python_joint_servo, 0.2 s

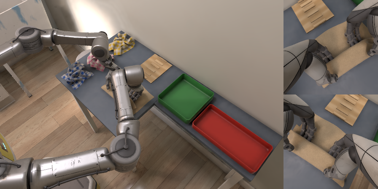R joints 66 43 -64 90 81 -78 58, 660 -118 33, -56 17 -81, 83 12 -55, 42, tips 14 22 134, 24 79 135, 7 80 135, -12 80 131. L joints 78 30 -76 59 -87 71 -137, 659 -8 33, -56 -17 -81, -83 12 54, 41, tips 14 -22 134, 25 -80 135, 6 -79 135, -11 -80 131. Torso joints 629. Base. Camera 336 -660 968, 35 44 -83, 72 -69 -7
right.servo_j([1.160, 0.754, -1.112, 1.579, 1.420, -1.366, 1.010])
right.gripper.move(0.042)
right.move_thumb(0.014, 0.022, 0.134)
right.move_index(0.024, 0.079, 0.135)
right.move_middle(0.007, 0.080, 0.135)
right.move_ring(-0.012, 0.080, 0.131)
left.servo_j([1.360, 0.521, -1.323, 1.033, -1.524, 1.237, -2.396])
left.gripper.move(0.041)
left.move_thumb(0.014, -0.022, 0.134)
left.move_index(0.025, -0.080, 0.135)
left.move_middle(0.006, -0.079, 0.135)
left.move_ring(-0.011, -0.080, 0.131)
torso.move(0.629)
base.move(0.000, 0.000, 0.000)

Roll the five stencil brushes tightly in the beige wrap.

right.servo_j([1.162, 0.754, -1.112, 1.579, 1.420, -1.367, 1.010])
right.move_thumb(0.014, 0.021, 0.134)
right.move_ring(-0.012, 0.081, 0.131)
left.servo_j([1.362, 0.522, -1.323, 1.032, -1.523, 1.238, -2.396])
left.gripper.move(0.042)
left.move_thumb(0.013, -0.022, 0.134)
left.move_middle(0.006, -0.080, 0.135)
